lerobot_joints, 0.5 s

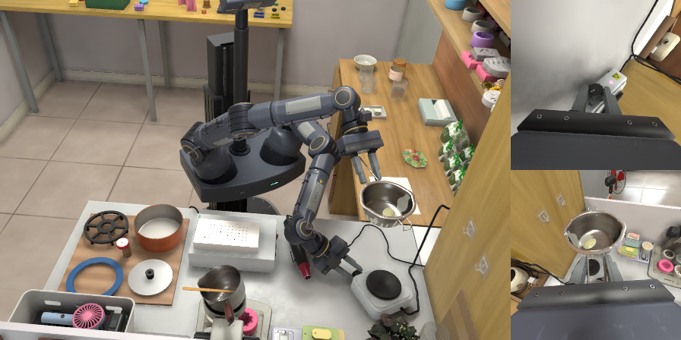R joints -30 56 44 35 87 -80 52, 670 62 380, 81 -10 -58, -13 -99 0, 33. L joints -17 82 29 43 -105 86 40, 712 53 34, 53 63 -57, 0 67 75, 28. Torso joints 361. Base. Camera 1347 -624 1165, -68 35 -65, 43 90 3
{"right_j1.pos": -29.7, "right_j2.pos": 55.6, "right_j3.pos": 44.5, "right_j4.pos": 35.0, "right_j5.pos": 87.1, "right_j6.pos": -79.5, "right_j7.pos": 52.2, "right_grip.pos": 30, "left_j1.pos": -17.2, "left_j2.pos": 81.5, "left_j3.pos": 29.1, "left_j4.pos": 42.6, "left_j5.pos": -104.7, "left_j6.pos": 85.8, "left_j7.pos": 40.4, "left_grip.pos": 25, "t1.pos": 360.7, "forward.pos": 0.0, "left.pos": 0.0, "turn_left.pos": 0.0}

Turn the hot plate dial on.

{"right_j1.pos": -29.7, "right_j2.pos": 55.5, "right_j3.pos": 44.4, "right_j4.pos": 35.3, "right_j5.pos": 87.0, "right_j6.pos": -79.4, "right_j7.pos": 52.4, "right_grip.pos": 19, "left_j1.pos": -17.2, "left_j2.pos": 81.7, "left_j3.pos": 29.1, "left_j4.pos": 42.2, "left_j5.pos": -104.6, "left_j6.pos": 85.6, "left_j7.pos": 40.3, "left_grip.pos": 39, "t1.pos": 360.7, "forward.pos": 0.0, "left.pos": 0.0, "turn_left.pos": 0.0}
